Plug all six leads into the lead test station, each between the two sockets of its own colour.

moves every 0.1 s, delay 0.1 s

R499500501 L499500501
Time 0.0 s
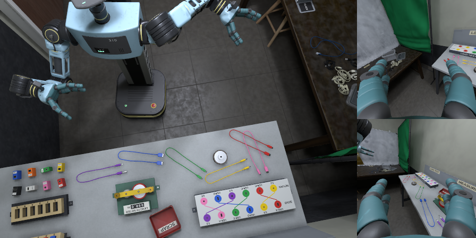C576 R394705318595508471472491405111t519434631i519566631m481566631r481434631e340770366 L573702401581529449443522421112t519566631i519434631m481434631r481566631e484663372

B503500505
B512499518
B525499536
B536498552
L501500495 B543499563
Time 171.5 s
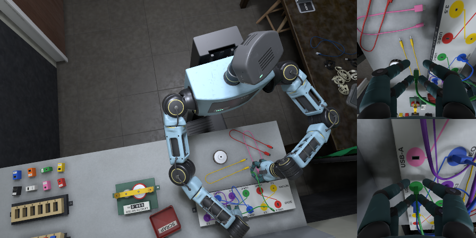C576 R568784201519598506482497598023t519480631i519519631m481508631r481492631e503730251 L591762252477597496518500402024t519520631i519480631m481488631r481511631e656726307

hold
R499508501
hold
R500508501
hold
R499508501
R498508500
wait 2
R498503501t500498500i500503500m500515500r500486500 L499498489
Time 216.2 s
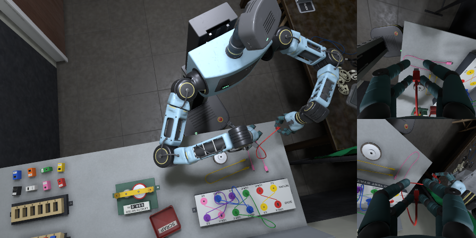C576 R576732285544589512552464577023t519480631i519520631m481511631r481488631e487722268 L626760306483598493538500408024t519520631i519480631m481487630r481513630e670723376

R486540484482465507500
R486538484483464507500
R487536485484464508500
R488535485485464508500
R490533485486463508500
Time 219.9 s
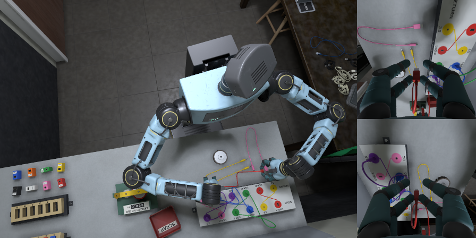C576 R538760234516599503482500598023t519480631i519520631m481511631r481488631e457727248 L602760253481598496518500402024t519520631i519480631m481487630r481513630e661723312

hold
hold
hold
hold
R512501504501500499500 L507498490499500500500
R525502508502500498500 L515497477498500501500
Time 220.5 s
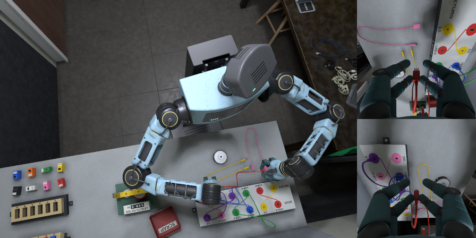C576 R538760234516599504482499598023t519480631i519520631m481511631r481488631e457727248 L602760253481598496518500402024t519520631i519480631m481487630r481513630e660723312

R542504513503500497500 L527500460497501501500
R555506518504500496500 L535504449
R563508524504500497500 L540511441498502501500
R567509529503500497500 L542518437498502500500
R568511534502500499500 L541526438499502499500
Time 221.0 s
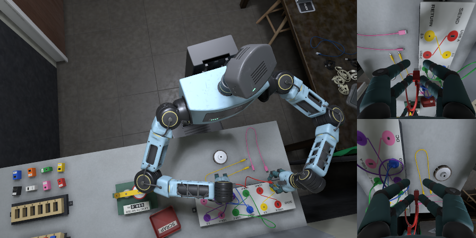C576 R556762239519598508482495598023t519480631i519520631m481511631r481488631e475731243 L614761236480598495516498401024t519520631i519480631m481487630r481513630e657723305

R566512537500500500500 L539533441500503499500
R562514538498500501500 L533537451501502498500
R555516537496500502500 L526538462501502498500
R545515532495501502500 L517534474
R534513526495501502500 L510529484
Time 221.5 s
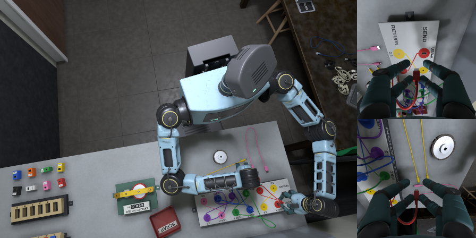C576 R581768253517598508482496598023t519480631i519520631m481511631r481488631e499734243 L627775215480598498513501401024t519520631i519480631m481487630r481513630e645723292

R521509517 L505519492499501498500
hold
hold
R500500502499500499500
hold
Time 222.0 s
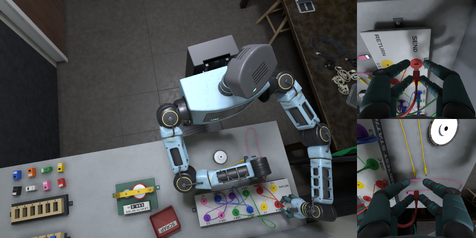C576 R588771258516599504483499598023t519480631i519520631m481511631r481488631e506734245 L630781212481598498512500401024t519520631i519480631m481487630r481513630e642724290

hold
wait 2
L498499501
hold
hold
L499502501500500501500
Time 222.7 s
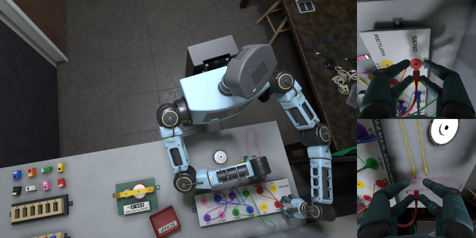C576 R588771258517599503483500598023t519480631i519520631m481511631r481488631e506734245 L630781212481598498512500401024t519520631i519480631m481487630r481513630e642724290

L500506502500500502500
L501509502500499503500
L501510503
hold
L500504502499500501500
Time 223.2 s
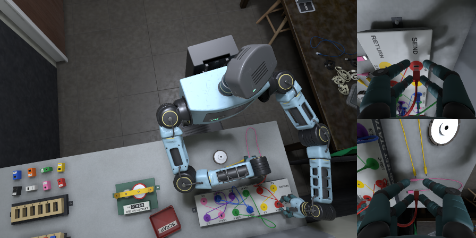C576 R588771258517599503483500598023t519480631i519520631m481511631r481488631e506734245 L630784212479598497513500401024t519520631i519480631m481487630r481513630e642725290

hold
hold
L499499501500500500500
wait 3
L499499502
L499500502
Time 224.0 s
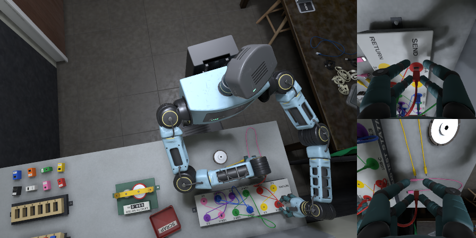C576 R588771258517599503483500598023t519480631i519520631m481511631r481488631e506734245 L630784212478597497513500401024t519520631i519480631m481487630r481513630e642726290

L499502502
L499503501
L499503501
L499504501
L499504501
L499505501
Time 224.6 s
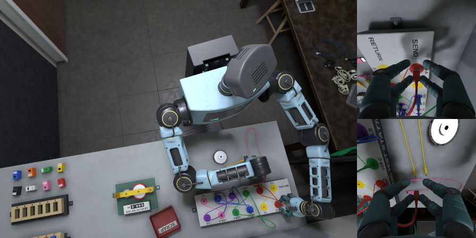C576 R588771258517599503483500598023t519480631i519520631m481511631r481488631e506734245 L630786212478597497513500401024t519520631i519480631m481487630r481513630e642726290

L499506501
hold
hold
hold
L499501501m500513495r500487495
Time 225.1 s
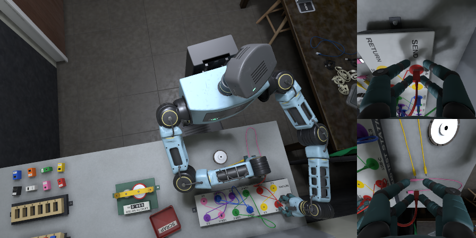C576 R588771258517599503483500598023t519480631i519520631m481511631r481488631e506734245 L630787212477597497513500401024t519520631i519480631m481487630r481514630e642727290

L499498502m500504499r500496499
Lt500499500i500501500m500499500r500501500
Lm500500499r500499500
Lm500501500r500499500
L499498501
L499495501r500498499
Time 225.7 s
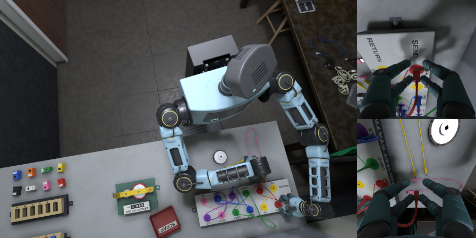C576 R588771258517599503483500598023t519480631i519520631m481511631r481488631e506734245 L630787212478597497513500401022t519519631i519481631m481486630r481516631e642726291

L499491501
L499489500m500502499r500497499
L499488500
L499490501m500503499r500497499
Lm500502499
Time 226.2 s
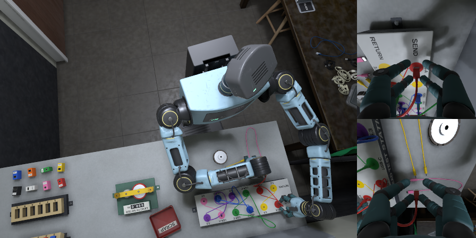C576 R588771258517599503483500598023t519480631i519520631m481511631r481488631e506734245 L630783212478597497513500401022t519519631i519481631m481486630r481514631e643725291

Lm500497500r500504500
L499499501m500495501
Lt500499500r500505501
hold
Lt500495500i500506500m500503501r500496501
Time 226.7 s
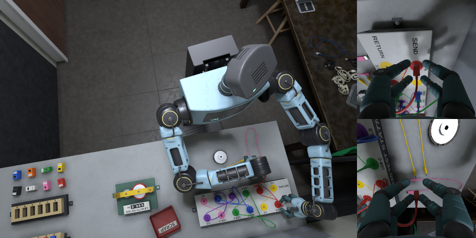C576 R588771258517599503483500598023t519480631i519520631m481511631r481488631e506734245 L630783212478597497513500401021t519519631i519481631m481483631r481517631e643725290

L498499501t500495500
Lt500495500i500506500m500505500r500495500
L498499500t500495500i500506500m500505500r500494500
Lt500496499i500507498m500507498r500493498
L499500501t500487494i500520490m500520490r500480490
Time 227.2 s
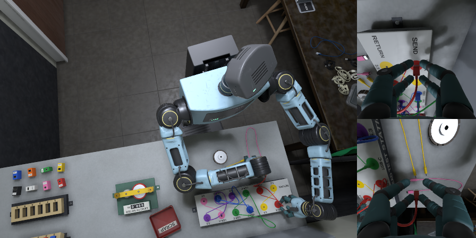C576 R588771258517599503483500598023t519480631i519520631m481511631r481488631e506734245 L630783212478597497513500401007t519512631i519488631m481488631r481511631e643725290

L500501502t500496498i500507497m500506497r500493497
L500502502t500491496i500514493m500516492r500484492
L499504502t500486493i500521488m500525486r500475486
L499506502t500486493i500520488m500524486r500476486
L499507502t500488494i500518490m500522488r500478488
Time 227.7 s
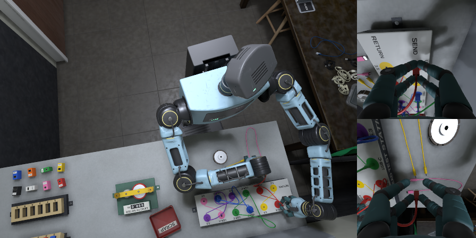C576 R588771258517599503483500598023t519480631i519520631m481511631r481488631e506734245 L630783212478597497513500401000t519507629i519496628m481492630r481507630e643725290

L499509501t500489495i500517491m500521489r500480489
L499510501t500490495i500516491m500520490r500481490
L499511501i500515491m500519490r500482490
L499511501t500491496i500514492m500518491r500483491
Lm500517492
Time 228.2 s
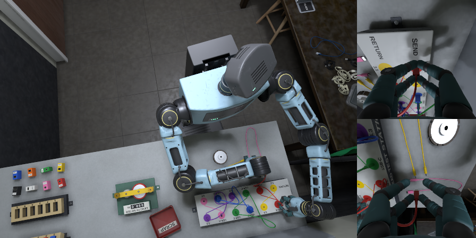C576 R588771258517599503483500598023t519480631i519520631m481511631r481488631e506734245 L630784212477597497513499401000t519507629i519496629m481492630r481508629e642726290

Lm500517492
Lt500490495m500518491r500482491
Li500515492r500481491
R500500499
Li500516491m500519490r500481490
R501499497 L499509501m500519491
R504494488501498501500 L499503501t500496498i500507496m500511495r500489495
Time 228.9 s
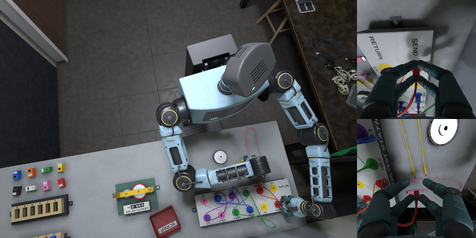C576 R588771258517599503483500598023t519480631i519520631m481511631r481488631e506734245 L630785212477597496513499401000t519507629i519496629m481492629r481508629e642726290

R509490477502497503500 L499497501t500509501i500491501m500495500r500505500
R514489461502497503500 L500498501t500517502i500480502m500484502r500516502
R519493449502498503500 L501498502t500517502i500480502m500482502r500519502
R520503442500499501500 L503491503m500485502r500515502
R520513441499501499500 L505480503m500493501r500507501
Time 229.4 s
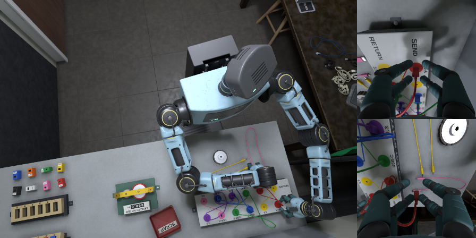C576 R593768245513599506480496598023t519480631i519520631m481511631r481488631e512728244 L631784212478597497513500401027t519523631i519479631m481478631r481522631e643725291

R516523450497502497500 L511467503m500498500
R512530461496503496500 L517457504
R507531475 L522449509500497501500
R503527485 L522448517501492502500
R501518494 L510463530502483504500
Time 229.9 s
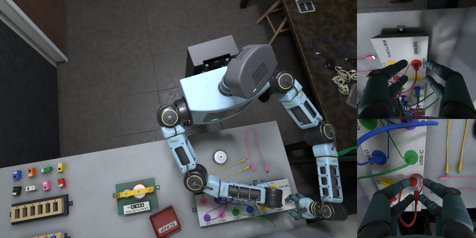C576 R599778228515599504482499598023t519480631i519520631m481511631r481488631e517728247 L637770213478597496514500401034t519525631i519475631m481474631r481526631e648719293

R500510498498501499500 L497482543502474504500
L485497555502468504500
L478503563501465503500
L474501567500466502500
L473498566500469500500
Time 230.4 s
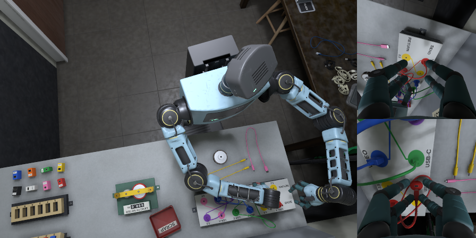C576 R600781227516599502483501598023t519480631i519520631m481511631r481488631e517729247 L635764231477597488549501413034t519525631i519475631m481474631r481526631e662722315

L476495558500475499500
L480495547500481499500
L487496530500488500500
hold
L496499506
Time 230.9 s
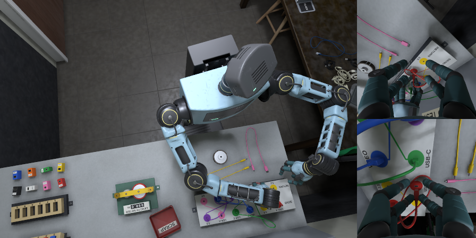C576 R599781227516599502483501598023t519480631i519520631m481511631r481488631e517730247 L628763250483597481572499431034t519525631i519475631m481474631r481526631e667719331

hold
hold
hold
hold
R499502501500500501500
R499504501500500502500
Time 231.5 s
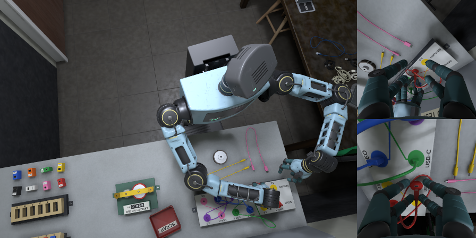C576 R600782227516599502483501598023t519480631i519520631m481511631r481488631e517730247 L628763251482597481573500432034t519525631i519475631m481474631r481526631e667719331

R499506501499499503500
R499507501499499503500
R499505501
hold
hold
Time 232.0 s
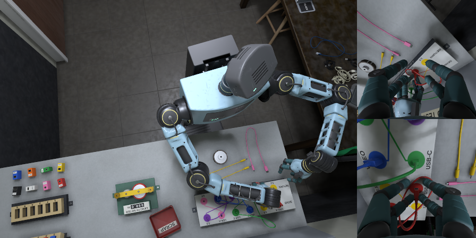C576 R600784227513599502482501598023t519480631i519520631m481511631r481488631e519729248 L628763251482597481573500432034t519525631i519475631m481474631r481526631e667719331

hold
R499500500500501500500
hold
R499502500
R498503501
R498504501
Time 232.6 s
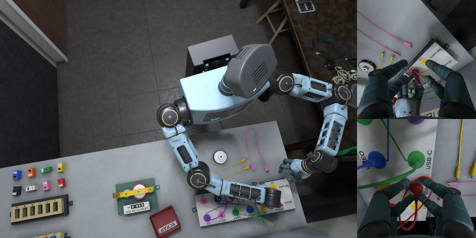C576 R600785227513599502483501598023t519480631i519520631m481511631r481488631e519730248 L628763251482597481573500432034t519525631i519475631m481474631r481526631e667719331

R498504501
R499504501
R499505501
R499506501
R499506500
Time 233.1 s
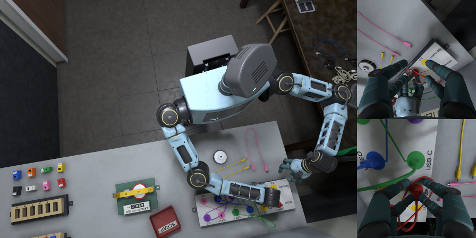C576 R600785227513599501483501598023t519480631i519520631m481511631r481488630e519730249 L628763251482597481573500432034t519525631i519475631m481474631r481526631e667719331

R499507500
R499507500
R498507501
hold
hold
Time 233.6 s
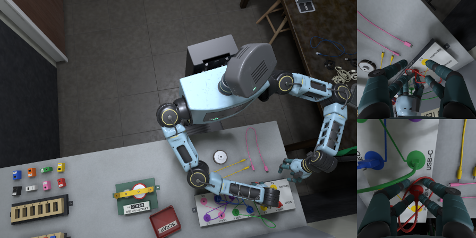C576 R600786227514599501483501598023t519480631i519520631m481511630r481488630e519730249 L627763251482597481573500432034t519525631i519475631m481474631r481526631e667719331

hold
R499505500
hold
hold
R499502500t500502500i500499500m500501501r500498501
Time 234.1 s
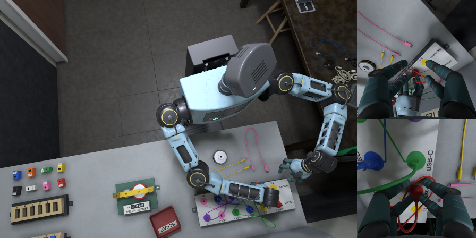C576 R600787227514599501483501598023t519480631i519520631m481511630r481488630e519731249 L627763251482597481573500432034t519525631i519475631m481474631r481526631e667719331

R498499500t500504499i500494498m500496499r500503499
Rt500507498i500489497m500490497r500509497
Rt500502500i500498500m500504500r500496500
Rm500506500r500495501
R499497502m500506500r500495501
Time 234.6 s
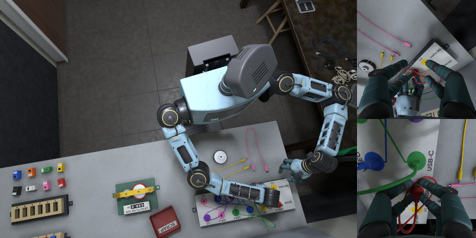C576 R600787227513599502483501598014t519484631i519514630m481515631r481485631e519730249 L628763251482597481573500432034t519525631i519475631m481474631r481526631e667719331

R499495502m500503500
R500493501m500501500r500499500
R500491501m500499500r500501500
R500491501
R500493501
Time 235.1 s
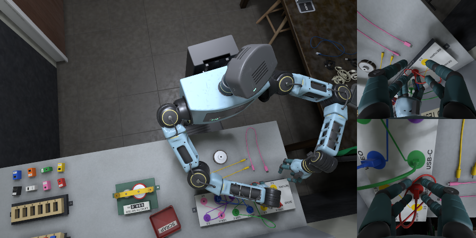C576 R600784227513599501483501598016t519484631i519516631m481517631r481483631e519729249 L628763251482597481573500432034t519525631i519475631m481474631r481526631e667719331

hold
hold
hold
R498499501t500496500i500503500m500492500r500508500
Rm500490499r500510499
Rt500497500i500503500
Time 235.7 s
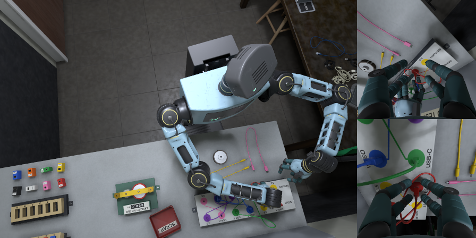C576 R600783227513599502483501598019t519482631i519517631m481514631r481487631e520729248 L628763251482597481573500432034t519525631i519475631m481474631r481526631e667719331

hold
Rm500493498r500508497
Rm500490497r500511496
Rm500487495r500513494
Rm500485494r500515492
Rm500483492r500517491
Rm500482491r500518490
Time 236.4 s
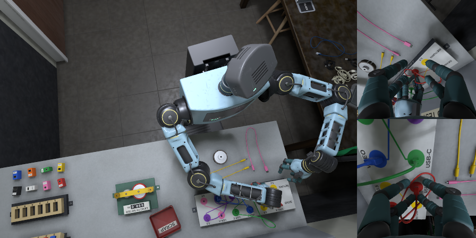C576 R600783227513599502483501598023t519480631i519520631m481508631r481491631e519729248 L628763251482597481573500432034t519525631i519475631m481474631r481526631e667719331

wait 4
R499501501
R499503501
R499505501
R498506500m500498499r500503499
R498508500m500496498r500505499
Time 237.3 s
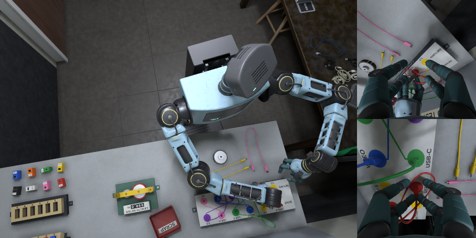C576 R600783227513599501483501598023t519480631i519520631m481508631r481491631e519729249 L627763251482597481573500432034t519525631i519475631m481474631r481526631e667719331

R498509500m500495497r500508498
R498510500m500492496r500510497 L499500500
R498510500m500490496r500512497
Rm500487496r500513496
hold
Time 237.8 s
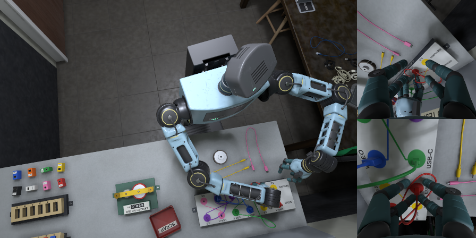C576 R600784227514599501483501598023t519480631i519520631m481509630r481492631e519730249 L627763251482597481573500432034t519525631i519475631m481474631r481526631e667719331

hold
hold
R499502501t500498500i500503500m500513500r500486500
R499497501t500496500i500504500m500519500r500480499
R499493501m500521500r500478499
R499488502t500498500m500512500r500488500
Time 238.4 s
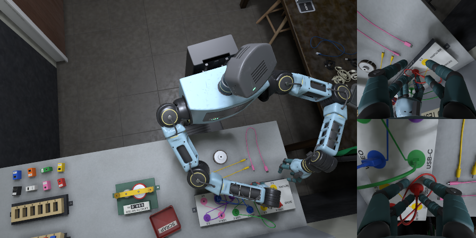C576 R600785227513599502483501598028t519478631i519522631m481520631r481480631e520730249 L628763251482597481573500432034t519525631i519475631m481474631r481526631e667719331

R498485502m500501500r500498500
R498484502r500503501
R498483500m500496500
R499483500r500503500
R499487500
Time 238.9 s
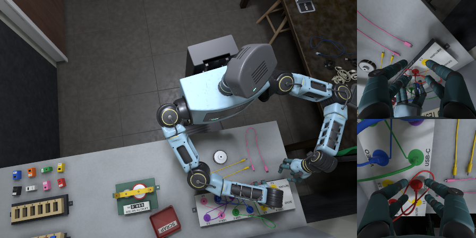C576 R600779227513599501483501598031t519477631i519523631m481524631r481475631e519727248 L628763251482597481573500432034t519525631i519475631m481474631r481526631e667719331

Rr500501500
hold
hold
R498499501
hold
hold
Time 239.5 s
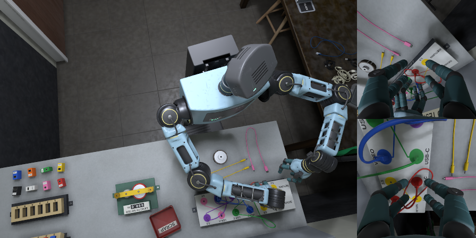C576 R600776227513599501483501598031t519477631i519523631m481524631r481476631e519727247 L628763251482597481573500432034t519525631i519475631m481474631r481526631e667719331

R495486501
R491471500
R482453498e485482487
R472442496500501499500e477479483
R459439493501504497500
R448442490502509494500
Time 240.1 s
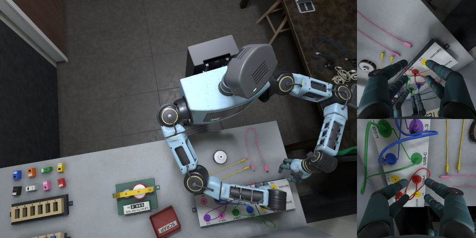C576 R595762226513599501483501599031t519477631i519524631m481524631r481476631e512721242 L628763251482597481573500432034t519525631i519475631m481474631r481526631e667719331

R436457486502516490500
R427472483502522486500
R421488481501527483500
R419498480500530483500
R422504481499531484500
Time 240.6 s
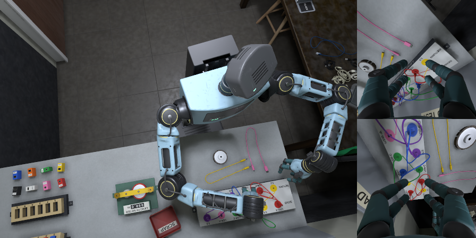C576 R570748220530595497509500600031t519477631i519524631m481524631r481476631e481726240 L627763251482597481573500432034t519525631i519475631m481474631r481526631e667719331

R427507482498529487500
R439506485497525490500
R452504489496519493500
R470502494497512496500
hold
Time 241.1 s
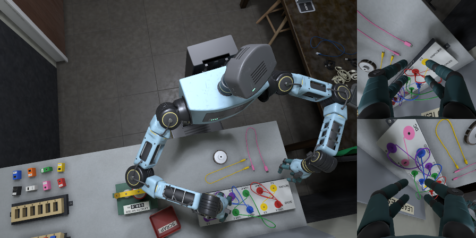C576 R545750213542589481542500591031t519477631i519524631m481524631r481476631e455729250 L627763251482597481573500432034t519525631i519475631m481474631r481526631e667719331

R494500499
R498499500500501500500
hold
hold
R503503503504506498500t500503500i500497500m500497500r500504500
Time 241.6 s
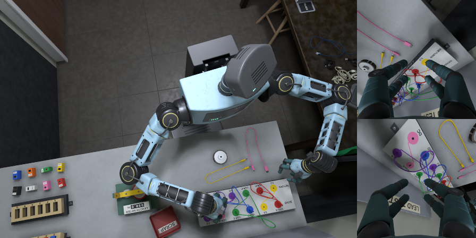C576 R543750212542588479546500589031t519477631i519524631m481524631r481476631e453729251 L627763251482597481573500432034t519525631i519475631m481474631r481526631e667719331

R507508506508512497500t500507498i500489497m500490497r500511497
R513513510514519495500t500503500i500497500m500497500r500503500
R517515513518524494500t500508497i500488496m500488496r500513496
R520517516521529493500t500499501i500503501m500502501r500497501
R521517518522531493500t500498501
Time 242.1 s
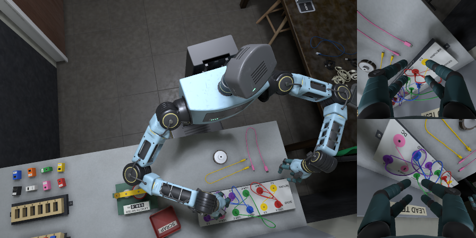C576 R548755216543589484565482573014t519484629i519514629m481514629r481486629e457733250 L627763251482597481573500432034t519525631i519475631m481474631r481526631e667719331

R522517520523532494500
R522516521524532495500
R522515521524532495500
R521515522524532496500
R521514522524533497500
